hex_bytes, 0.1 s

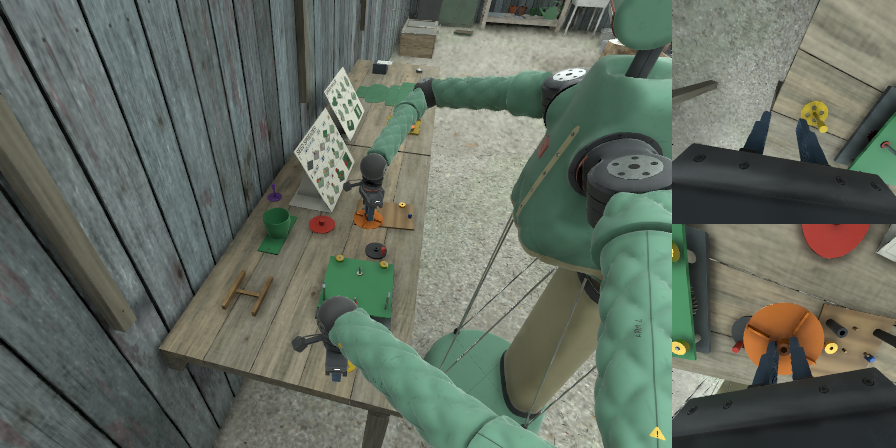R 132 831 1002, 0 100 1, -30 0 96, 17. L 15 823 420, 0 100 1, 6 -1 100, 36. Base. Camera 944, 1 66 75, 100 -2 0

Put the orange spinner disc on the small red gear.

8966EF7F77F88087B9FFF800800800800800800ABF800800800
